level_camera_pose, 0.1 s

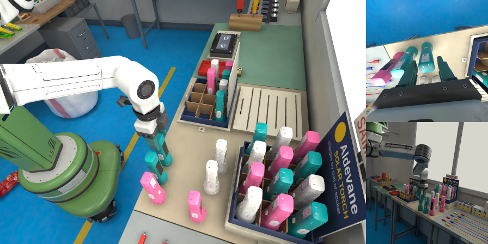R -132 503 343, 0 100 -1, 30 1 95, 51. Base. Camera 630, -8 78 62, 99 11 0
R467626336500600499530501595051 B500500500

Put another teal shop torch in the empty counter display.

R467627336500600499530501595011
